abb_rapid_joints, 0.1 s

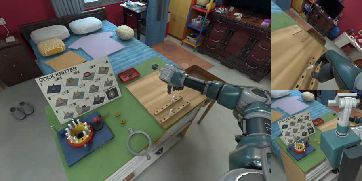R joints 55 58 -70 86 36 -84 101, 567 -422 152, 1 1 -100, 35 -94 -1, 11, tips 15 29 125, 15 65 126, 6 43 74, -10 40 66, -21 39 59. Torso joints 804. Base. Head -20 47. Camera 128 -33 745, 64 -23 -73, -34 -94 0
MoveAbsJ [54.9,58.4,-69.6,85.6,36.1,-83.6,101.2], vmax, fine, tool0;
g_MoveTo 10.8;
Set_thumb [15.0,28.6,124.6];
Set_index [15.2,65.4,125.5];
Set_middle [6.5,43.3,73.9];
Set_ring [-9.7,39.9,66.2];
Set_little [-21.4,39.1,59.4];
Set_torso [803.8];
Set_base [0.0,0.0,0.0];
Set_head [-20.0,47.1];

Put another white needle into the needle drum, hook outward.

MoveAbsJ [53.4,57.0,-69.1,79.2,35.6,-82.0,102.6], vmax, fine, tool0;
g_MoveTo 10.6;
Set_thumb [15.0,28.1,124.5];
Set_index [14.7,65.7,125.3];
Set_middle [6.4,43.4,73.8];
Set_ring [-9.8,40.0,66.3];
Set_little [-21.2,39.1,59.5];
Set_base [0.0,-0.1,0.0];
